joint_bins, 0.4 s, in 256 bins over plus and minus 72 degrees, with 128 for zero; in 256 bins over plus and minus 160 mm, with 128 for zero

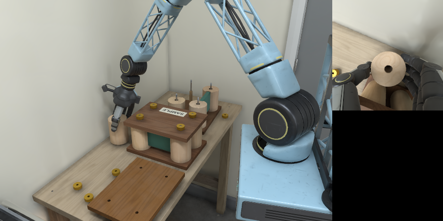R joints 37 35 14 112 7 17 51, 701 -258 108, 33 3 -94, 9 -100 0, 77, tips 0 -50 176, 30 41 178, 0 51 178, -30 43 178. Torso joints 503. Base. Camera 197 785 754, 23 -85 -47, -97 -25 -3

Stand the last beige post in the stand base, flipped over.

129 118 129 126 127 141 131 105 128 128 128 128 128 128 128 128 128 128 128 128 128 128 128 128
